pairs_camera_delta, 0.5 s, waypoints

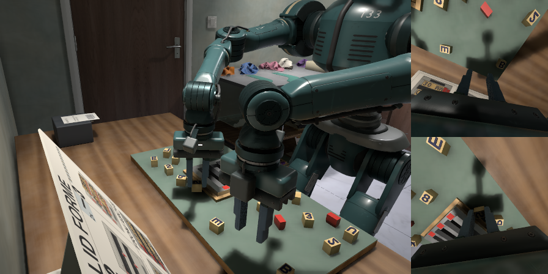R -20 105 698, -4 92 39, -100 -2 -6, 23. L 76 149 480, -2 92 38, 72 28 -64, 33. Base. Camera 423, 4 -92 -39

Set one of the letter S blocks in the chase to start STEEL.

R: position x=+11 y=-52 z=+22 rotation rx=+0.4 ry=-12.1 rz=-5.1 grip=-9 | L: position x=+0 y=-1 z=+0 | base forward=-1 left=+0 turn_left=+0.0
